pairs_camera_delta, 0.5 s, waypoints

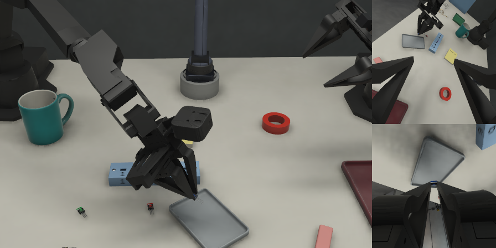R 9 110 693, 54 77 35, 43 -60 67, 10. L 220 -92 689, -79 55 27, -37 -78 52, 66. Camera 1333, 0 -82 -57

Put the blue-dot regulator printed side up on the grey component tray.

R: position x=+25 y=+12 z=+8 rotation rx=-12.2 ry=-2.9 rz=-14.0 grip=-4 | L: position x=+0 y=+0 z=+0 rotation rx=+0.1 ry=-0.1 rz=+0.0
